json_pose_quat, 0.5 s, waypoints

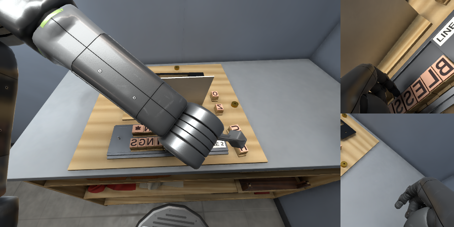R 388 -402 1107, 0 0 -100, 99 17 0, 25, tips 15 19 124, 15 75 125, 7 43 74, -10 40 66, -22 39 59. L 342 45 906, -7 25 -97, -99 -15 3, 22, tips 15 -21 124, 15 -71 125, 7 -44 65, -10 -42 57, -22 -41 51. Base. Head 7 42. Camera 147 7 1272, 63 9 -77, 12 -99 -2
{"right": {"position": [0.388, -0.402, 1.107], "rotation": [0.002, 0.644, 0.765, 0.002], "gripper": 0.025, "thumb": [0.015, 0.019, 0.124], "index": [0.015, 0.075, 0.125], "middle": [0.007, 0.043, 0.074], "ring": [-0.010, 0.040, 0.066], "little": [-0.022, 0.039, 0.059]}, "left": {"position": [0.342, 0.045, 0.906], "rotation": [0.073, -0.751, 0.647, 0.110], "gripper": 0.022, "thumb": [0.015, -0.021, 0.124], "index": [0.015, -0.071, 0.125], "middle": [0.007, -0.044, 0.065], "ring": [-0.010, -0.042, 0.057], "little": [-0.022, -0.041, 0.051]}, "base": [0.000, 0.000, 0.000], "head": [0.120, 0.739]}

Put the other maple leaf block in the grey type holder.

{"right": {"position": [0.387, -0.402, 1.107], "rotation": [0.001, 0.644, 0.765, 0.002], "thumb": [0.015, 0.018, 0.124], "index": [0.015, 0.074, 0.125], "little": [-0.021, 0.039, 0.059]}, "left": {"position": [0.340, 0.045, 0.905], "gripper": 0.023, "index": [0.015, -0.072, 0.125], "middle": [0.006, -0.044, 0.073], "ring": [-0.010, -0.040, 0.065], "little": [-0.021, -0.039, 0.058]}}
